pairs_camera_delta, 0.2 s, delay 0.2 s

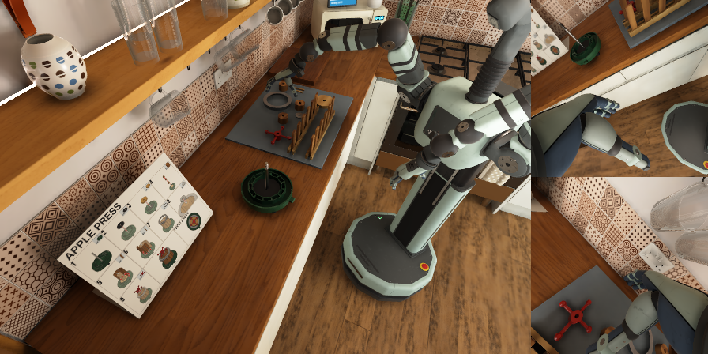R 66 -345 1229, 0 76 65, -93 -25 29, 81, tips 13 -22 96, 17 101 97, 3 101 98, -11 102 95. L 496 8 1029, 39 51 77, 92 -21 -33, 81, tips 13 10 103, 18 -89 104, 3 -89 105, -11 -90 102. Base. Camera 941, -1 -66 -75

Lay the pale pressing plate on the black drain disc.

R: position x=+52 y=-47 z=+80 rotation rx=+3.0 ry=+10.0 rz=+8.6 thumb thumb_x=+0 thumb_y=+0 thumb_z=+0 index index_x=+0 index_y=+0 index_z=+0 middle middle_x=+0 middle_y=+0 middle_z=+0 ring ring_x=+0 ring_y=+0 ring_z=-1 | L: position x=+0 y=+0 z=+0 rotation rx=+0.0 ry=-0.1 rz=+0.0 | base forward=+0 left=+0 turn_left=+0.0
